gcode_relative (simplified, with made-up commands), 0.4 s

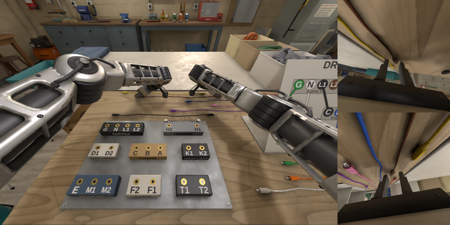R 629 -266 824, 26 -69 -67, 94 35 0, 29. L 628 163 823, 32 67 -67, -90 43 0, 29. Base. Head 0 45. Camera 121 0 1186, 71 0 -71, 0 -100 0

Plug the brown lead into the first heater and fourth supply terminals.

T1 G91 G1 X0.7 Y0.3 Z-6.2
T2 G91 G1 X0.0 Y0.8 Z-5.9
